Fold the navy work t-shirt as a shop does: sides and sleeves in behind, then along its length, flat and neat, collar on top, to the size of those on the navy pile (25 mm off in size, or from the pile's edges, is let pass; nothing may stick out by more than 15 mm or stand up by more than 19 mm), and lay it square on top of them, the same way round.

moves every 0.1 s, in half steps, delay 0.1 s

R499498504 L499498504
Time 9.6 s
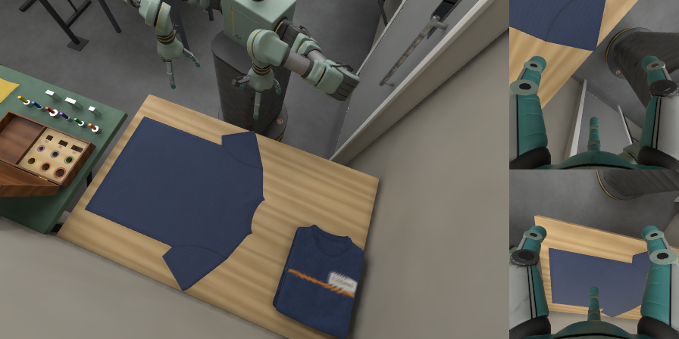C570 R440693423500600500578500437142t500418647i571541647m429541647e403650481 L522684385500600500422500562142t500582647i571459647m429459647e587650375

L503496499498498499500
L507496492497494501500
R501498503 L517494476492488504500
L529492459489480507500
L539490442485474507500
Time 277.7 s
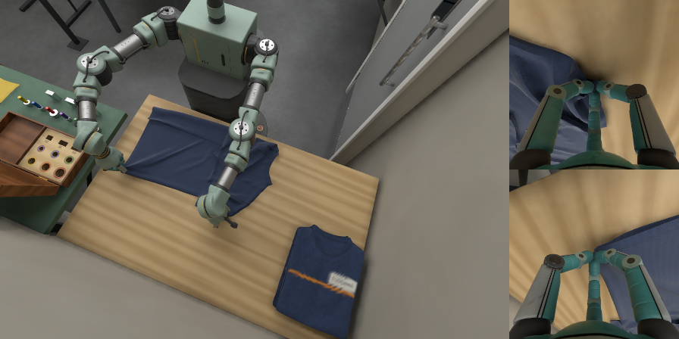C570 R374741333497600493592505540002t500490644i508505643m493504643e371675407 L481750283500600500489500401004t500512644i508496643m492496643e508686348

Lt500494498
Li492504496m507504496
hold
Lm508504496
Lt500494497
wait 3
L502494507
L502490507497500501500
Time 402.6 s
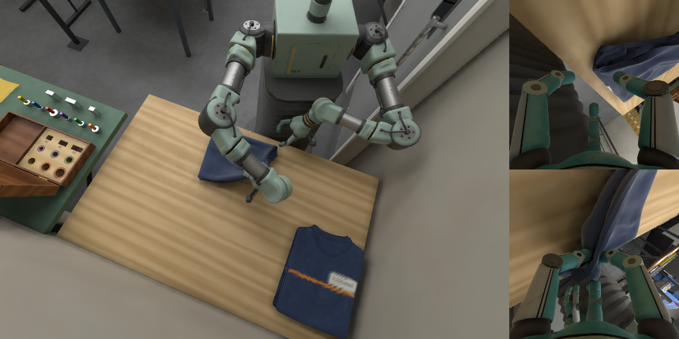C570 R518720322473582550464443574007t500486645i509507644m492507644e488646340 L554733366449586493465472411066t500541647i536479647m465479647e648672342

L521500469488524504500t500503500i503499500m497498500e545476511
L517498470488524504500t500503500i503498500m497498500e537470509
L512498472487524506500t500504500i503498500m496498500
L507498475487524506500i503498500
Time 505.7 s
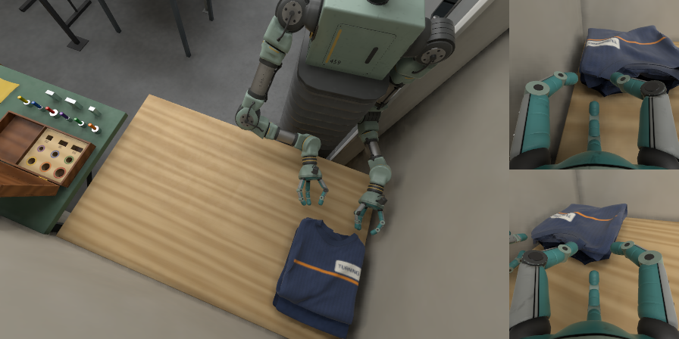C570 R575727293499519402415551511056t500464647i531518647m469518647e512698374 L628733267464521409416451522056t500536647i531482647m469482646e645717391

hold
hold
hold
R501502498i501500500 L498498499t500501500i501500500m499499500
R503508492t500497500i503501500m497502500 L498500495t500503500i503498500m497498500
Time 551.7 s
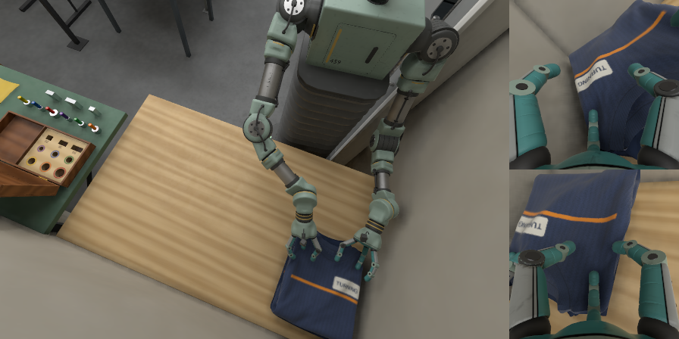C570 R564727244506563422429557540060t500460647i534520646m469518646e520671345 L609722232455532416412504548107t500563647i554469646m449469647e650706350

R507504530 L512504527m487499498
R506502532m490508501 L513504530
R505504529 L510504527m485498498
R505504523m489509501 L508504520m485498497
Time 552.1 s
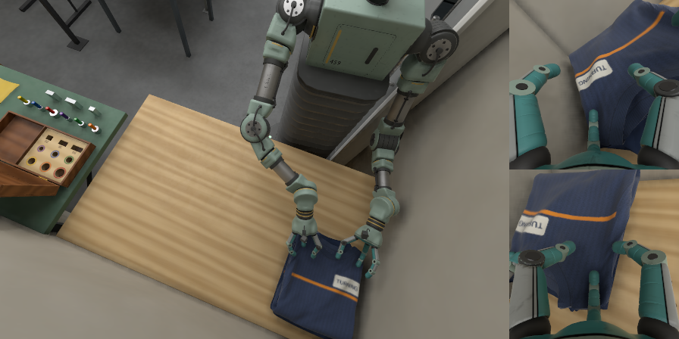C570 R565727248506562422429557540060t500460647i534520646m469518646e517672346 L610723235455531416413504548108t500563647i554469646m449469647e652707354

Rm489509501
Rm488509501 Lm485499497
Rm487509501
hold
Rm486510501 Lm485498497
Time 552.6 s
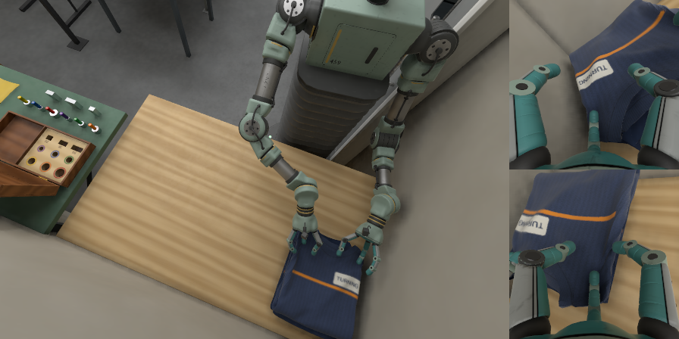C570 R565727249506562422429558540061t500460647i534520646m468519646e517673347 L611722236455531416413504548109t500563647i554469646m447469647e653708355

hold
R501504509m485510501 L501506509
R500504511m485510501 L503506510m485498497
R503504516m484510501 L505506515
R505504523 L507506522m484498497
R505506527 L510506527
R505506529m485510500 L512504527
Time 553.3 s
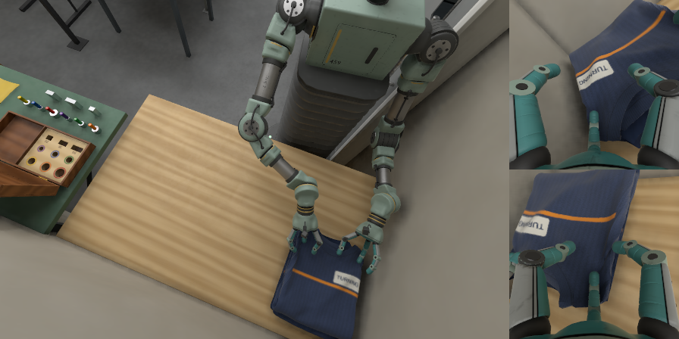C570 R565727251506562422429558540062t500460647i534520646m467519647e516673348 L612722238455531416413504548109t500563647i554469646m446469647e654709357

R505506527 L510504525
R505506523m485511500 L510506520
hold
L505506510
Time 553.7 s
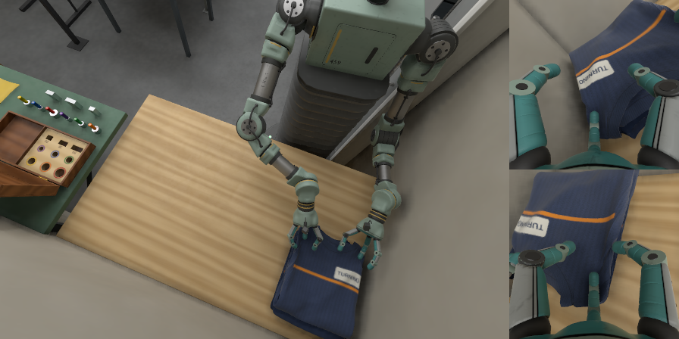C570 R566727254506562422429558540063t500460647i534520646m466519646e514674349 L613722241455531416413504549110t500563647i554469646m445469647e655710359

Lm486498496
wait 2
Rm485512500
Lm487497497
hold
Rm485512501
hold
R501504509 L502502505m487497498
R501498509 L502496505
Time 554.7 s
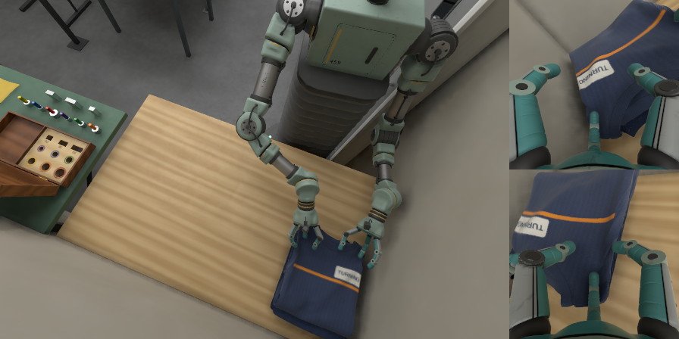C570 R566727254506562422429558540063t500460647i534520646m465520647e514674349 L613722241455531416413504549110t500563647i554469646m445469646e655710359

R501488509 L501484504
R500474506 L501468504m488498498
R499458504t500496500i504502500m483512499e491488495 L501454504503498503500m491498498e487498495
R496444501497500501500 L502446505501496509500
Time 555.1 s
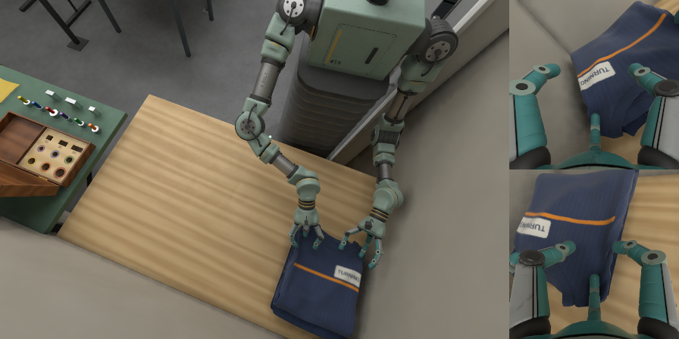C570 R566724254506562422429557540072t500460647i534520646m456528648e513673349 L613719242455532417412503548116t500563647i554469646m435467645e655710359

R493436495493500502500t500491500i508505500m487508497 L504446508499492516500m503500500
R488434487488500504500t500492500i508504500m497501499 L506450508497490520500m509502502
R484434480487500506500t500490500i510506500m503496500 L507458511497490522500m511502502
R479436474485500505500t500491500i509505500m504495501 L511464510497490522500
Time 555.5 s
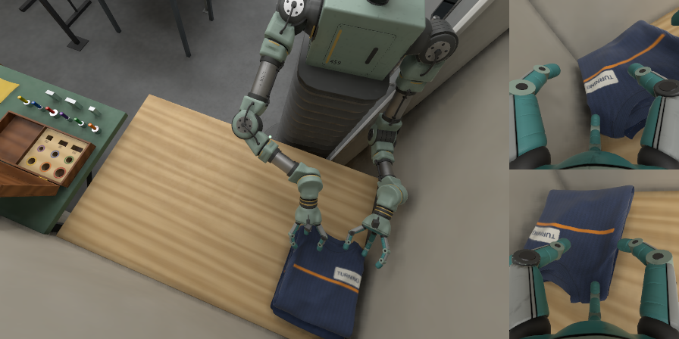C570 R565713252505559419427558537092t500450647i543525646m447532646e511670348 L614711243456527414410494544113t500563647i554469646m441468646e652711361

R478438471485500505500t500491500i508505500m502497501 L511474512497490522500t500502500i499501501m503500501
R478440471485500505500t500492500i507504500m498500500 L511482512496490524500t500498500i494504501m505502501
R480440472485500505500t500493500i506503500m497502500 L510490514498490523500t500500499i498501500m502501500
R483442471483500505500t500493500i506504500m495503500 L509494516498490523500t500499500i497501500m503501500
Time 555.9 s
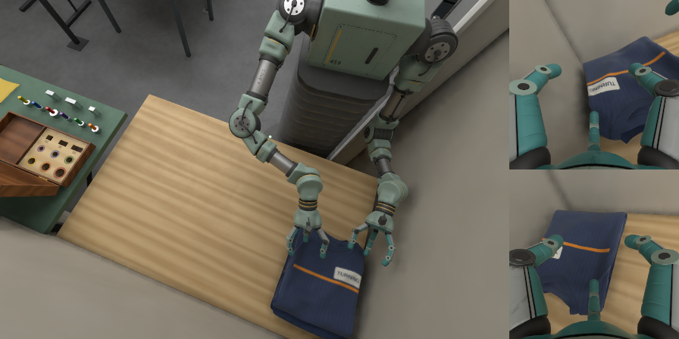C570 R561704247503552415426558533104t500440647i552530646m448530646e509666346 L616707244458520412410483539106t500562647i551471647m446469647e649712365

R484442467483500507500 L509496518498490523500t500495500i493504500m507504500
R485444465483502507500t500493500i506504500m494504500 L508496520498490523500t500499500i499500500m500500499
R487446464485502507500t500496500i504502500m497502500 L508498520498490523500t500495500i495503500m505503500
R488450466485500505500t500494500i506503500m494503500 L506498519499490521500t500499500i503498500m499500500
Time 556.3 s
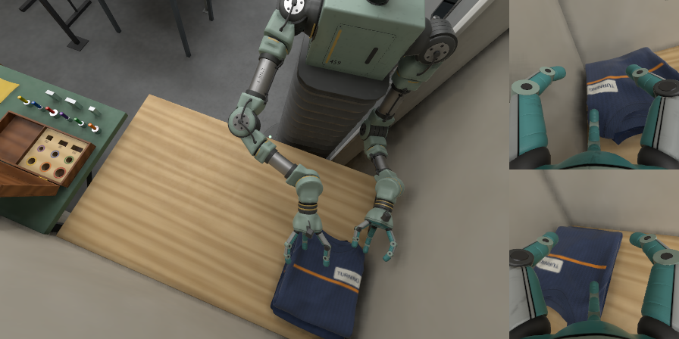C570 R558693240501543410423558527119t500432647i558534647m442534647e509663344 L618707247461513409411469534098t500559647i547473647m450471647e646713369

R489458471488500504500m496502500 L505498517500492517500
R491470478490500503500t500496500i504502500m496502500 L504498514500494513500
R494480487 L501496509499496508500
hold
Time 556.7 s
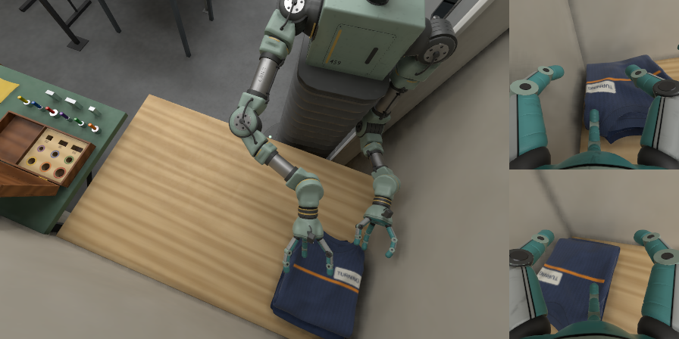C570 R557689236500539408422558524128t500428647i562536647m438536647e510660343 L618707249463511408412463531101t500559647i550471647m450471647e643714373

R500494500m499501500
R501496503
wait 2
R499496502 L497492497499502497500
R499494497499502497500t500502500i498499500m502499500 L491486488498502495500t500501500i502499500m499499500
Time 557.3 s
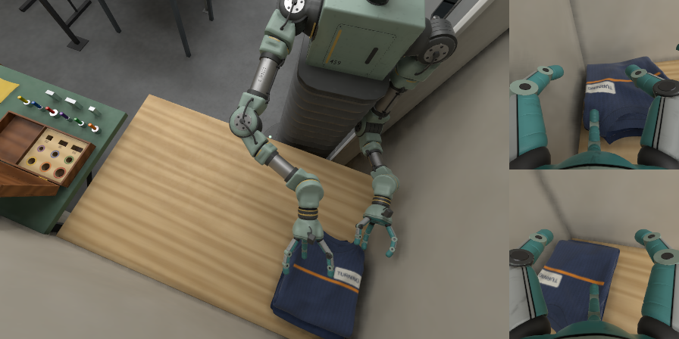C570 R557688236500538408422558524129t500427647i563536647m437537647e510660343 L618707249464510407412463530101t500559647i550471647m450471647e642714373

R499492491499504496500t500504500i495497501m505497501 L482476473497506490500
R499490485501506492500i497498500m502498500 L470466460496508486500t500502500i503499500m497498500e491482442
R496488480501510490500t500502500i497499500m502499500 L461456446496510482500t500502500e492474425
R496484475500510487500t500505501i493496501m506496501 L455448436493512477500t500503500i503499500m497498500e492466414
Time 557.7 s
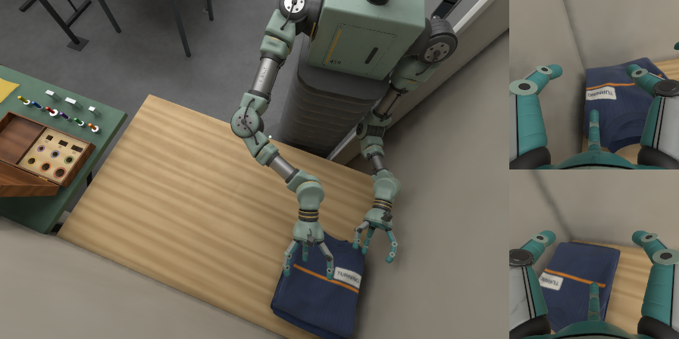C570 R556687233499538408425561526122t500431647i559534647m440535647e512659342 L614703243461511409411470535105t500561647i552470647m447470647e642712365

R494484475500512487500t500502500i498499500m503498500 L452444430494514475500
R497482473500512487500t500503500i497498500m503498500 L452442430492514474500t500503500i503498500m497498500
R497482473500512487500t500502499m502499499 L452442430494514475500
R497482473500512487500t500503499i497498499m502499499 L452442432493514477500t500503500i503498500m497498500
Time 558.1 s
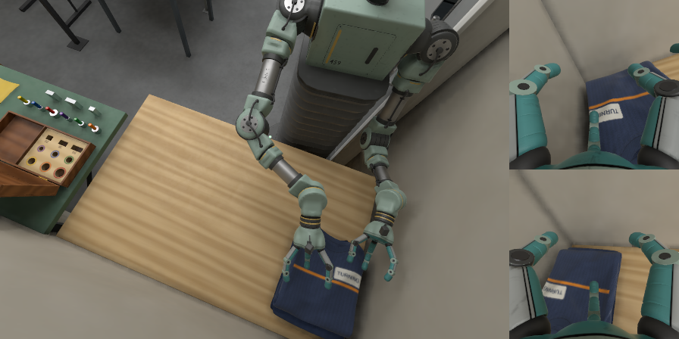C570 R555685228495539408432566532113t500435647i555532647m444532647e517658339 L606694230455514411411485542112t500564647i555468647m445468647e642705350

R497482473500512487500t500503500m503499500 L452442430494514475500t500503500
R496484475500512489500t500504500i497498500m504498500 L452444432494514475500t500503500i503498500m497499500
R497484478501510490500i498499500 L455446436493512477500
R496486482501508490500t500503500i498499500m503498500 L460452444495510479500t500502500e488432426
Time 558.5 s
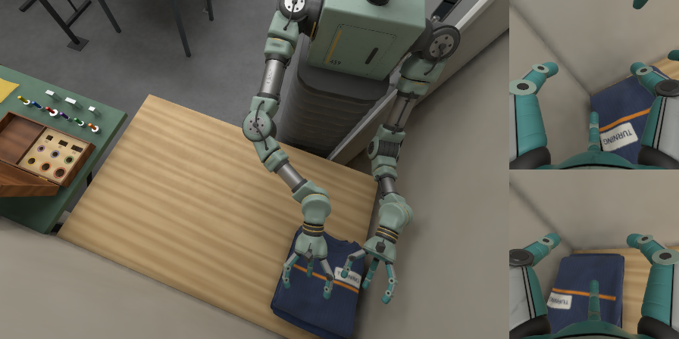C570 R555683223492540409439570536105t500439647i552530647m448530647e522656337 L597685218451517415413499550118t500567647i558467647m442467647e642695335

R496486486501506492500t500503500i498499500 L470462460495508485500
R496490492t500501500i496498500m504498500 L479472474497506490500
R499492497499504497500t500505500i491495500m509495500 L489484490498504495500
Rt500501500i498499500m502499500
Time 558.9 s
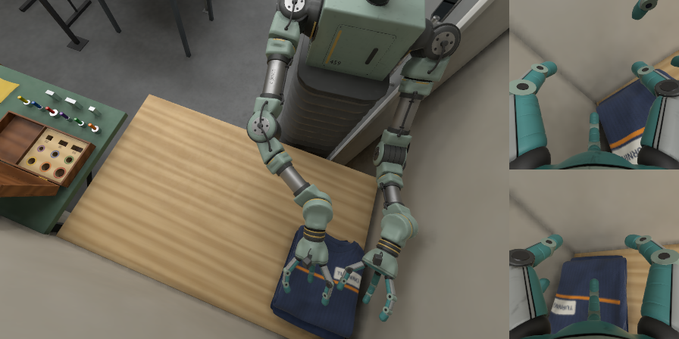C570 R554682220491540409443572538097t500441647i548528647m452528647e524654336 L593680212449519416415506553119t500568647i559466647m441467647e641688328

Ri502501500m498501500
hold
hold
hold
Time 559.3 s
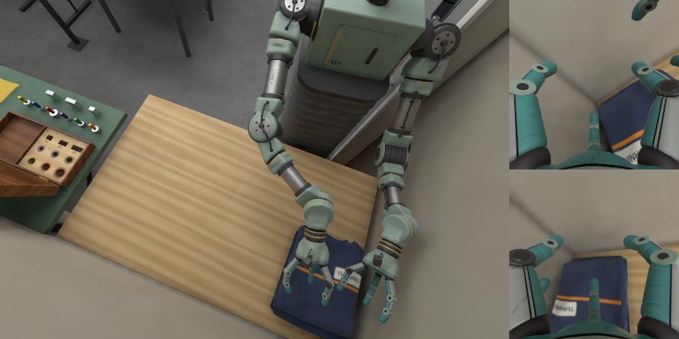C570 R554682220490540409443573538099t500442647i550529647m450529647e525654336 L593680212449519416416507553119t500568647i559466647m441467647e641688328

hold
hold
L499496504
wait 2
R499500504 L499498504
R499510504e509514499 L499508504e496508494
R501526504e509532499 L499524504e496524494
R500546506e509550499 L499546504e495542496
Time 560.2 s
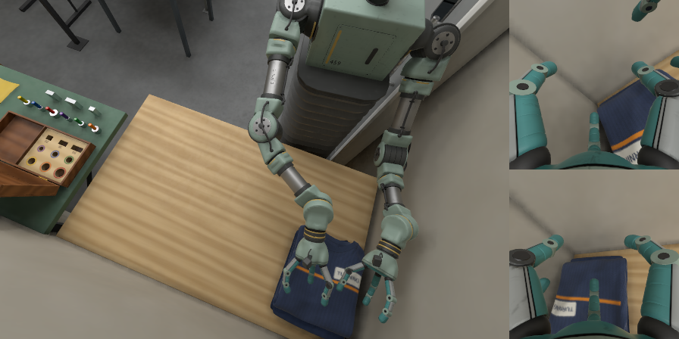C570 R554683220490540409443573538099t500442647i550529647m450529647e525656336 L593682212449519416416507553119t500568647i559466647m441467647e641689328

R501560504e509558499 L499560504e497550497
R499560504e509556499 L499560504e497552497
R499556504e507554498 L499554504e498550495
R499552504e507552498 L499552504e498550495
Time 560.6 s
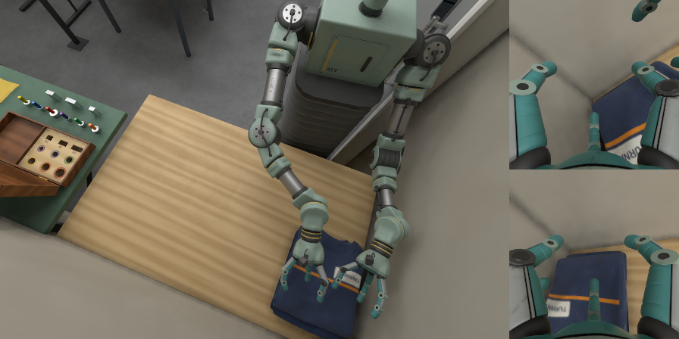C570 R554694220490540409443573538099t500442647i550529647m450529647e525666336 L593693212449519416416507553119t500568647i559466647m441467647e641699328

R499548504e507552498 L499548504e498548493
R499550504e508552496 L499550504e498548493
R501548504e508552496 L499548504e498548493
R501552504e507552498 L501552503e498548495
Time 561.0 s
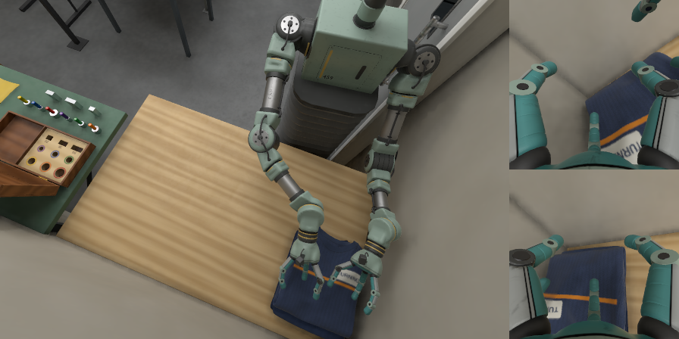C570 R554703220490540409443573538099t500442647i550529647m450529647e525676336 L593702212449519416416507553119t500568647i559466647m441467647e641708328

R501548504e507550498 L501548503e498548495
R499542504e505548498 L501542504e498546493
R499528504e504538495 L499528504e496538492
R499512504 Le496520492
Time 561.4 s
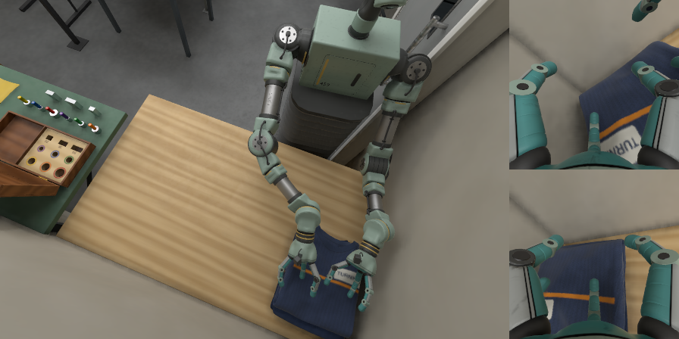C570 R554712220490540409443573538099t500442647i550529647m450529647e525684336 L593711212449519416416507553119t500568647i559466647m441467647e641717328

hold
hold
hold
hold
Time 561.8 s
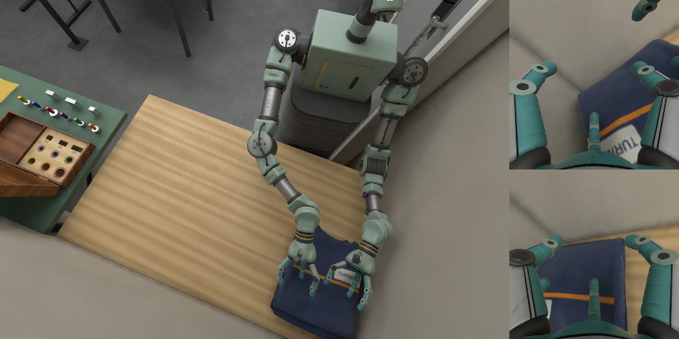C570 R554712220490540409443573538099t500442647i550529647m450529647e525685336 L593710212449519416416507553119t500568647i559466647m441467647e641718328

hold
R501502503 L499500502
R499504502 L499504502
R499512502 L497510501
R499518502 L498516499
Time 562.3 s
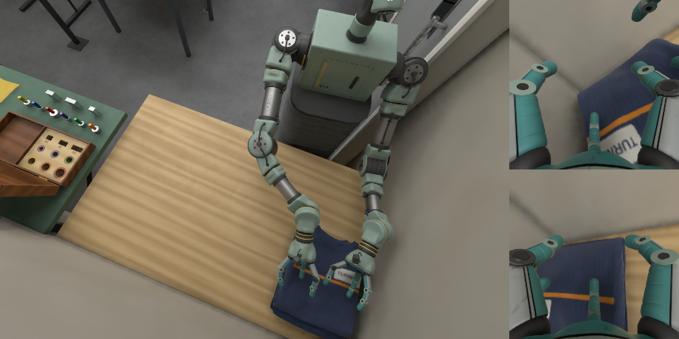C570 R554712220490540409443573538099t500442647i550529647m450529647e525685336 L593711212449519416416507553119t500568647i559466647m441467647e641718328

R500524500 L496524499
R500526500 L497528497
R498530499 L497530497
R500530500 L497530497
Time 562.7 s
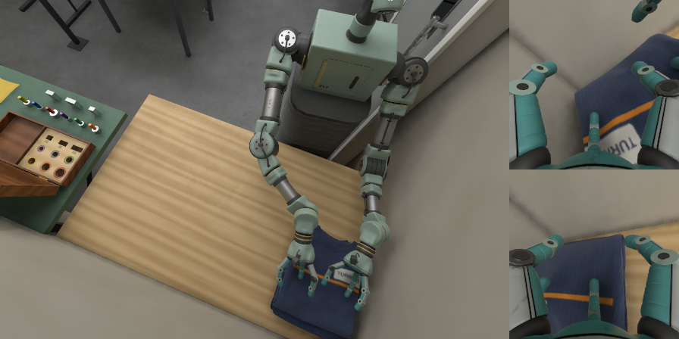C570 R554717220490540409443573538099t500442647i550529647m450529647e527687336 L592716211448519416416507553119t500568647i559466647m441467647e641718328

R498528499 L499526497
R500524500 L499524497
R500518500 L498518499
R499512502 L497512501i500500499m499499499
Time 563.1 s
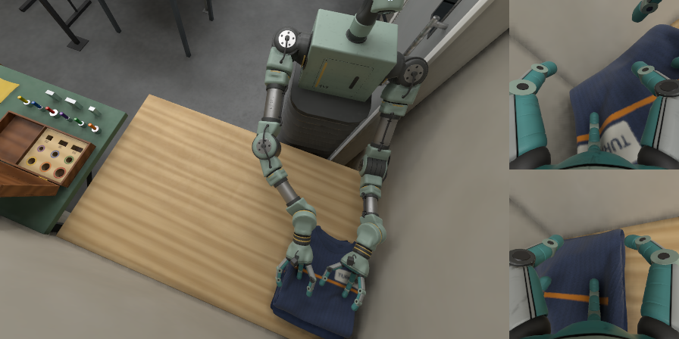C570 R554722219490540409443573538099t500442647i550529647m451528647e530688336 L592720210449519416416507553119t500568647i559466647m442467647e641717328

R499508502m498501500
Rm497502500
Lm495499499
Rm495504499 Lm494499499
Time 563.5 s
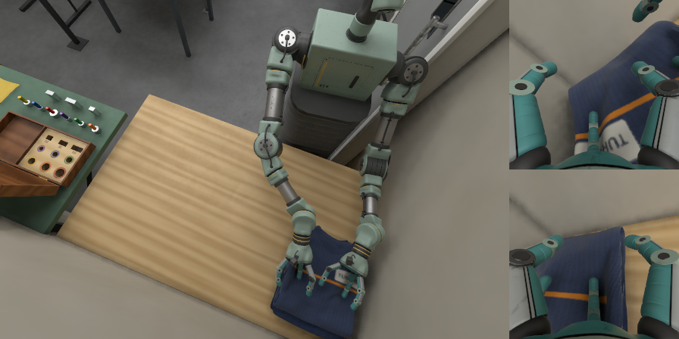C570 R554723219490540409443573538097t500442647i550529647m453526647e530688336 L592721210449519416416507553118t500568647i558466646m445467647e641717327

Rm495505499
Rm494505499 Lm493499499
Rm493506499 Lm492498498
hold
Rm493506500 Lm492498498
Rm492507500 Lm492498498
L499504502m492499498
R498504499m492507499 Lm491499498
Rm492507499 L498506499
R497506497 L497506497
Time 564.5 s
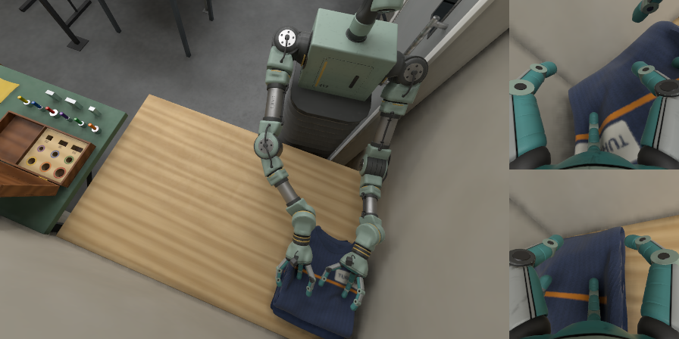C570 R554722219490540409443573538098t500442647i550529647m451528647e531688336 L592721210449519416416507553119t500568647i558466646m442466647e641717327

R496506494m492507499 L495506496m491498498
Rm491507499 L496506494
R494508492m492508499 L496508494
R494508492m492507499 L496508494
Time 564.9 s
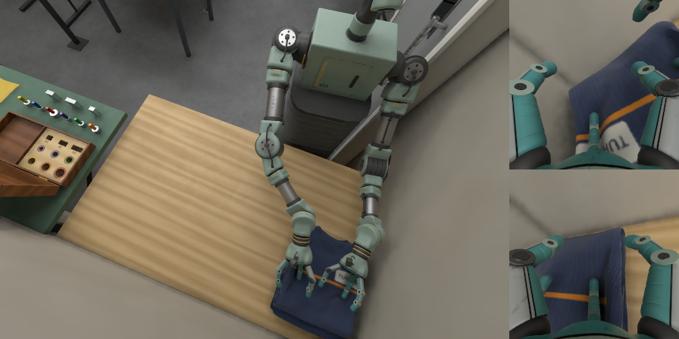C570 R554722218491541409443573538099t500442647i550529647m450529647e532687335 L592721209449519416415508553119t500568647i558466646m442466646e640715326

R495508490 L494508494
R494508492 L494508494
R494508492m493508499 L494508494m491498499
R493510491 L495508496m491498499
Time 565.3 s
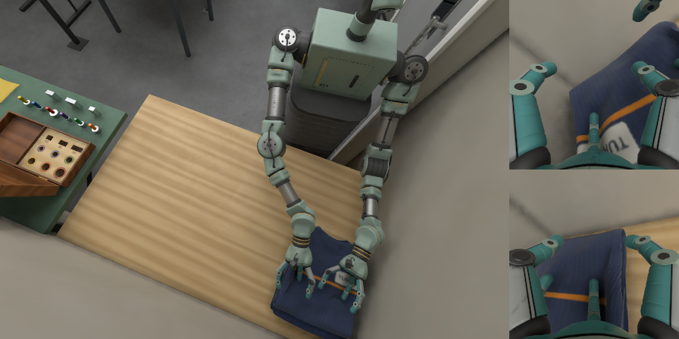C570 R554722217491541409443573539099t500442647i550529647m449528647e533686335 L591721208449519416415508553119t500568647i558466646m442466646e640714325

L495508496
Lm491498498
hold
hold
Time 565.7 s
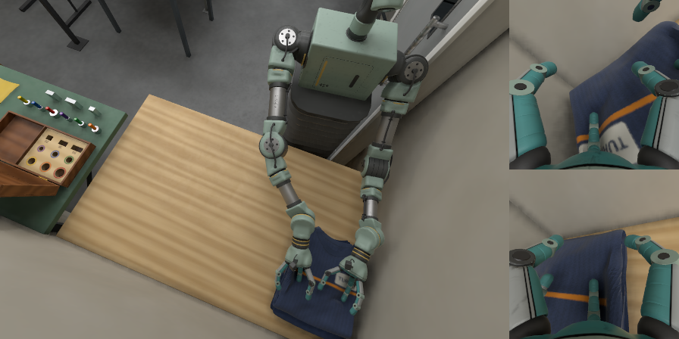C570 R554722216491541409444573539100t500442647i550529647m449528646e534686334 L591721207449519416415508553120t500568647i558466646m442466647e639713324

hold
Lm490498498
hold
Rm494509499
hold
Lm490499497
hold
hold
Rm494509500
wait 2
Rm494509499
R494508500 L498508506
R495508502 L500508506
R496508505m494509499 L501508509
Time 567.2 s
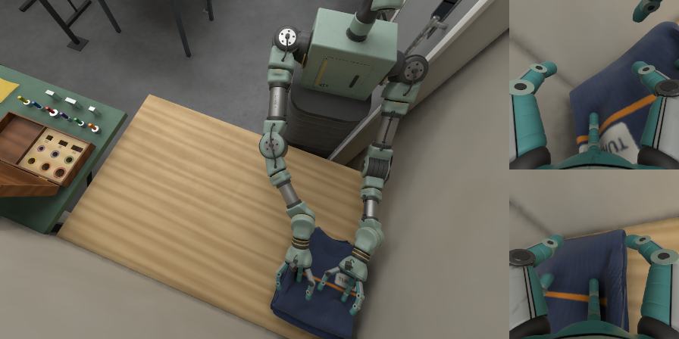C570 R554722216491541409444573539099t500442647i550529647m450529647e534686334 L591721207449519416415508553120t500568647i558466646m441466647e639713324

R497508508 L502508511
R499508510 L502508513
R500506513 L503508516
R501506515m493510499 L504506518m489500497
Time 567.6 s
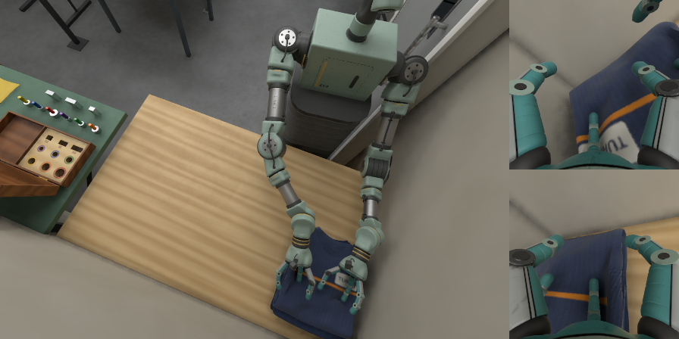C570 R554723217491541409444573538098t500442647i550529647m451528647e532687335 L591721207449518416416508553119t500568647i558466646m442465647e640714325

R500506517m492511498 L504506518
R500506517 L504506518m488500497
R501504515m491512498
R500504513m490512498 L502506511
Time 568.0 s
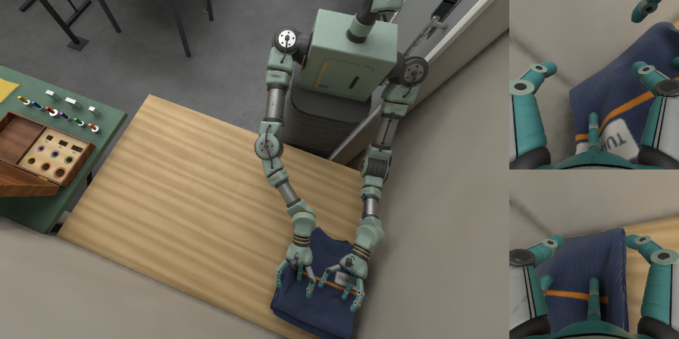C570 R554723218490540409443573538097t500442647i550529647m453528647e530688336 L592721209448518416416508553119t500568647i558466646m442466647e641717327

R500502511m489512497 L503504510m487500497
R499498508 L501500509
R499490508m488512497 L501490509
R499480508m488511497 L500480506
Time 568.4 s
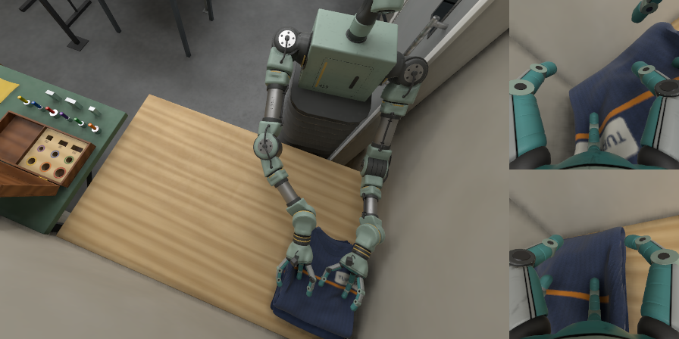C570 R554722219490540409443573538098t500442647i550529647m452529647e530689336 L592721210448518416416508554120t500568647i558466646m441466647e641717327

R499468508 L502470507
R500458506m491507498 L501460509m493499498
R499454508m494504499 L503456510m496499499e491494497
R499456510m498500500 L502456511m502499500
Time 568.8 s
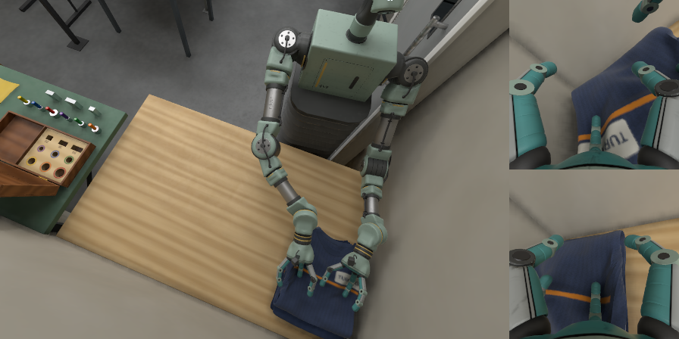C570 R555717219490540409443573538108t500442647i550529647m441538645e527686336 L592715211449519416416507553126t500568647i558466646m431466644e641717327

R498464512m506493501 L502464511m508500502
R499474510m508491502 L500474511m509500502
R498484506m508492502 L501484509m508501502
R499492504
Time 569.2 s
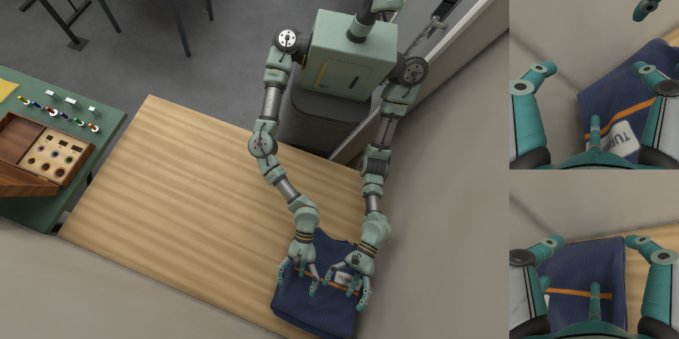C570 R554712221490540409443573538103t500442647i550529647m446532646e525685336 L593711212449519416416507553122t500568647i558466646m438465646e641717328

hold
hold
R499490508t500499500i498499500m502499500 L499492502t500501500i499501500
R499480515t500501500i496498500m504497500 L499488504t500497500i493504501m506503501
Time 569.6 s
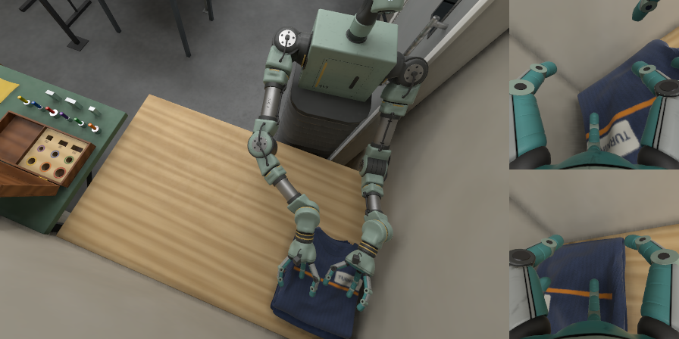C570 R554711221490540409443573538099t500442647i549528647m450529647e525685336 L593710212449519416416507553120t500569647i558467646m441466647e641717328

R498462523497500501500t500501500i498499500m503498500 L499480504497500501500t500498500i497501500m503501500
R497446533496500501500t500498500i503502500m498501500 L496476505495502502500i496502500m503501500
R497436545494500500500t500494500i507504500m493504500 L496470505492502504500t500494501i493504501m507504501
R495432556494500500500t500497500i505503500m495503500 L494464504490502505500t500494500i496503500m503502500
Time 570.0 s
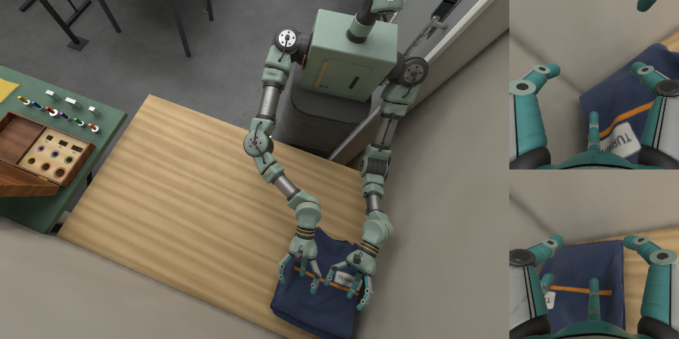C570 R554705225490538408443573537101t500440647i550529647m450529647e519684337 L592708212448516416416507554111t500566647i553469647m445468647e641717327

R497434564t500494500i507504500m493504500 L494462506490502505500t500491500i496502500m503502500
R497440571495500502500t500498500i503501500m498501500 L492462506490502505500i497502499m505503499
R496444577495500502500t500494500i506503500m495503500 L491462507492502506500t500492500i496502500m508505500
R495448581493500502500t500498500i502501500m498501500 L488464509494502506500t500493500i493504500m509505500
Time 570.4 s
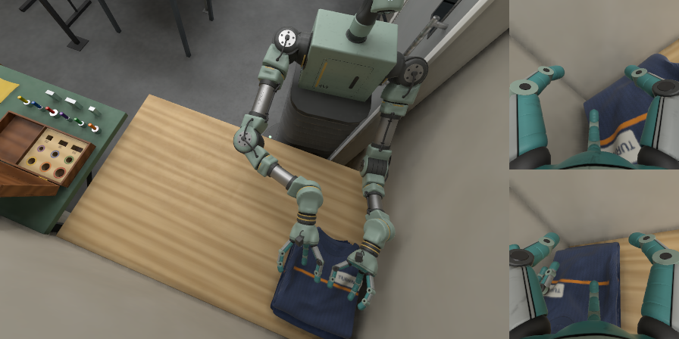C570 R553693238490535407442574534115t500434647i557533647m444532647e511685340 L591701212446510416416507554093t500555647i547473647m453473647e641717327

R496450585t500494500i505503500m494503500e462518525 L486464510494502504500t500492500i490506500m510506500
R494456589494500500500t500498500i502501500m498502500 L486466510494502504500t500493500i490506500m510506500
R495466587496500501500t500494500i505503500m495503500 L484468509492502504500t500494500i491505500m509505500
R495474581496500501500t500497500i503502500m498502500 L487472508t500490500i496502500m505503500
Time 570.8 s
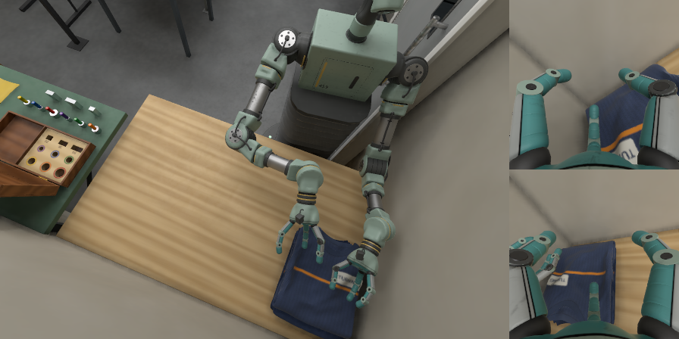C570 R553687250490532406442575532122t500431647i560534647m440535647e504688345 L589696213445506416417507555073t500547647i538478647m463479647e640716327

R497480564t500496500i503502500m497502500 L487478506495500502500t500495500i496503500m504503500
R499488546497500501500 L492482506t500495500i497502500
R500492525 Lt500498499m504502499
Lt500493499i493504499m508504498
